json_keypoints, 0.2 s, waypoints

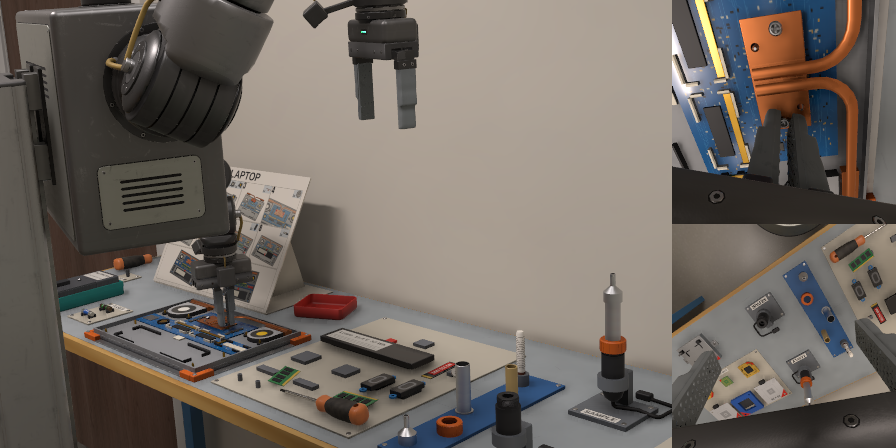R 369 -113 1291, 0 0 -100, 0 100 0, 110. L 317 560 834, 0 0 -100, 100 -3 0, 8. Base. Camera -189 -1300 1457, 36 90 -23, 92 -39 -6
{"right": {"points": [369.1, -113.5, 1411.3, 369.0, -178.4, 1291.2, 369.0, -48.4, 1291.3]}, "left": {"points": [316.8, 560.4, 954.0, 331.0, 559.6, 834.1, 303.2, 560.3, 834.0]}, "base": [0.0, 0.0, 0.000]}

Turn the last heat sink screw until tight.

{"right": {"points": [369.2, -113.8, 1411.2, 369.1, -178.7, 1291.2, 369.1, -48.7, 1291.3]}, "left": {"points": [317.1, 560.7, 953.8, 327.9, 553.9, 833.9, 306.5, 566.4, 833.8]}}
